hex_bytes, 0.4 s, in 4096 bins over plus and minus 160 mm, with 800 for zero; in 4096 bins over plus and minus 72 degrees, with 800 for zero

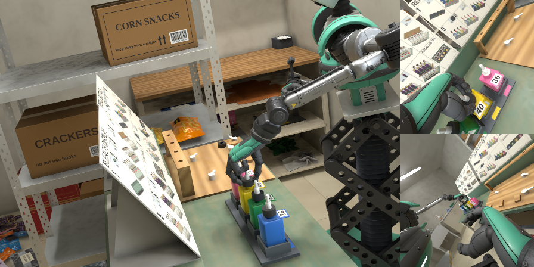R 287 524 1658, 45 1 -89, -89 1 -45, 51, tips 15 14 124, 24 80 126, 6 80 125, -10 40 66, -21 39 60. L 30 578 1162, 0 100 -1, 96 0 -26, 24, tips 17 -27 124, 24 -66 125, 5 -67 125, -10 -42 56, -22 -41 51. Base. Camera 707, -6 34 94, 99 17 0

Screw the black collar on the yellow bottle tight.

8008008008008008007828008008008008008008008008008008008008008008007FD7F17FC806801C6EE6E7F38018008008008008008008008067F17F1800800800800800800
